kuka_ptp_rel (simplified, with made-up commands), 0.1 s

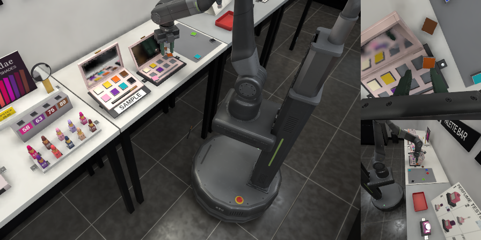R joints -3 24 92 1 63 39, 497 -43 915, 1 1 -100, -60 -80 -1, 38. Torso joints 353. Camera -49 921 1708, 28 -58 -77, -89 -45 1

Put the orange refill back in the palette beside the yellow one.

PTP_REL {A1 0.37, A2 0.01, A3 0.05, A4 -0.50, A5 -0.21, A6 2.03}
